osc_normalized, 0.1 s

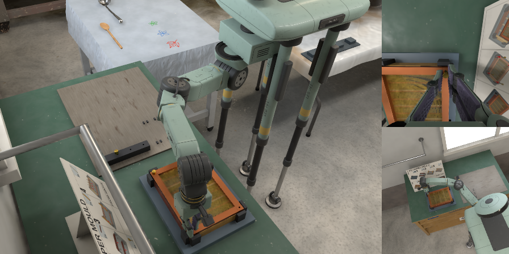R 670 472 94, 0 3 -100, 100 0 0, 11. Base. Camera 963 899 990, -38 -60 -70, -86 50 4

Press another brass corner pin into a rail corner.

[0.000, 0.000, -0.024, 0.002, -0.004, 0.001, 0.99, 0.000, 0.000, 0.000]
